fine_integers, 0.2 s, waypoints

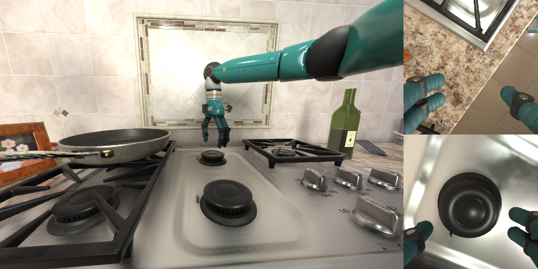R 575 -356 76, 0 -1 -100, -100 0 0, 80, tips 0 -50 146, 12 48 147, -12 48 147. L 492 225 234, 0 0 -100, -100 0 0, 59, tips 0 41 146, 12 -35 147, -12 -35 147. Base. Head -33 10. Camera 186 -51 188, 82 -54 -18, -55 -84 0
57473,-35613,7588,22170,-22204,145,8044,0,-4953,14564,1152,4813,14674,-1151,4790,14673,49237,22501,23387,22255,-22163,-40,5888,0,4073,14571,1152,-3541,14695,-1152,-3510,14690,0,0,0,-5777,1813

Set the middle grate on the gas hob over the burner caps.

57182,-34229,10588,22249,-22180,1,8371,0,-5116,14555,1152,4991,14664,-1151,4960,14665,50950,17804,23387,22239,-22150,53,4447,0,2973,14571,1151,-3056,14687,-1152,-3030,14683,-7,13,0,-5773,1813
